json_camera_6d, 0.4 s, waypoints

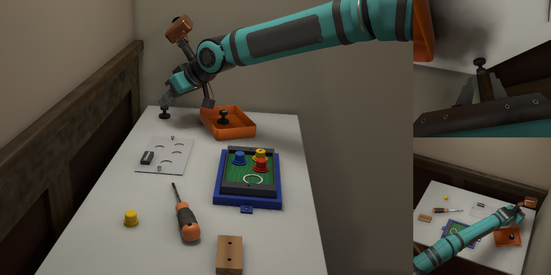R -104 -104 1209, -59 42 69, -62 31 -72, 35. Camera 470, 3 -91 -42
{"arm": {"position": [-0.104, -0.104, 1.209], "rotation": [0.516, 0.854, -0.072, -0.620, 0.313, -0.720], "gripper": 0.035}}

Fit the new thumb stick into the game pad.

{"arm": {"position": [-0.114, -0.088, 1.225], "rotation": [0.516, 0.853, -0.073, -0.620, 0.313, -0.719], "gripper": 0.035}}
